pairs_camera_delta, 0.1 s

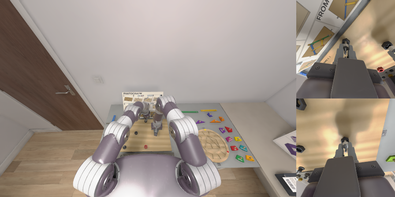R 74 308 937, 0 67 74, 100 -1 1, 17. L -27 211 1022, 0 67 74, 51 64 -57, 17. Base. Camera 953, 0 -67 -74

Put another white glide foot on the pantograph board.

R: position x=+0 y=+1 z=+2 grip=-17 | L: position x=+0 y=+2 z=+1 grip=-17 | base forward=+0 left=+0 turn_left=+0.0
